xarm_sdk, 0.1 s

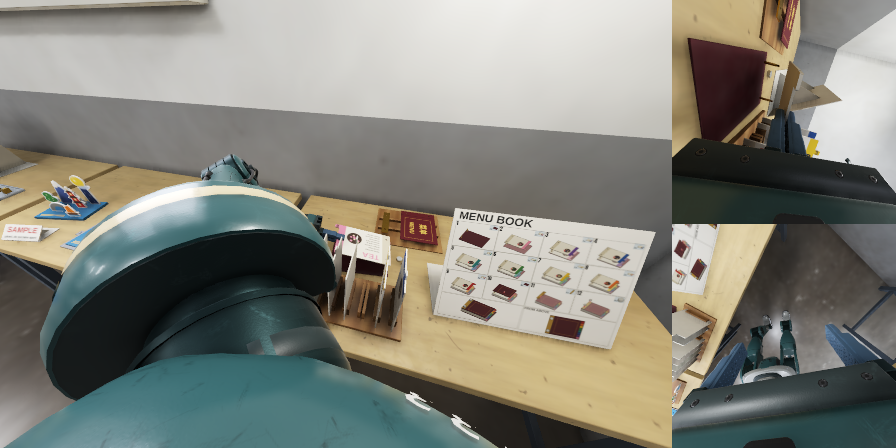R 375 -182 457, 0 0 -100, 0 -100 0, 110. L 364 522 89, 75 -64 -17, 13 -11 98, 2. Base. Head 59 40. Camera 73 73 602, 40 65 -64, 86 -52 0
right.set_servo_cartesian([374.6, -181.6, 457.5, -180.0, 0.0, 0.0])
right.set_gripper_position(850)
left.set_servo_cartesian([364.1, 522.3, 88.6, 100.0, -0.2, 49.4])
left.set_gripper_position(15)
base.move(0.0, 0.0, 0.0)
head.move(58.8, 40.1)

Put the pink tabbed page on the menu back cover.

right.set_servo_cartesian([374.6, -181.7, 457.5, -180.0, 0.0, 0.0])
left.set_servo_cartesian([364.2, 521.5, 83.7, 99.9, 0.3, 50.0])
left.set_gripper_position(0)
base.move(-0.2, 0.1, 0.0)
head.move(58.7, 40.1)
